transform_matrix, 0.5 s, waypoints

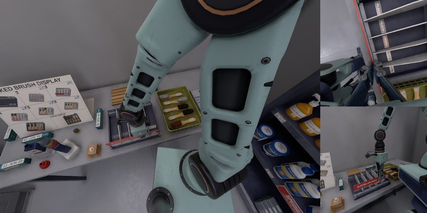R 177 258 95, 1 0 -100, 93 37 1, 3. Base. Camera -12 142 696, 53 6 -85, 11 -99 0
matrix: -0.373 0.928 0.005 0.177 0.928 0.373 0.004 0.258 0.001 0.006 -1.000 0.095; gripper: 0.003
base: 0.000 0.000 0.000

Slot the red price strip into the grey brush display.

matrix: -0.373 0.928 0.004 0.177 0.928 0.373 0.004 0.259 0.002 0.005 -1.000 0.085; gripper: 0.000
